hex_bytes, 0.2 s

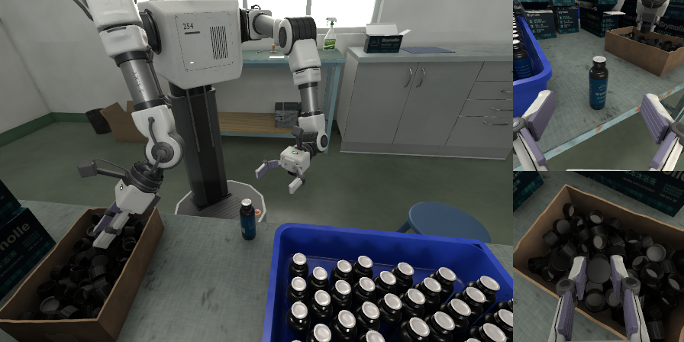R -325 364 322, -64 67 -38, -50 2 87, 29. L 29 375 493, -64 14 -76, -77 0 64, 96. Camera 489, -2 56 83, 100 4 0

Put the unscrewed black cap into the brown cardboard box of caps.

87F85195E92A7EB6B2FFF8018038048047F77FE000
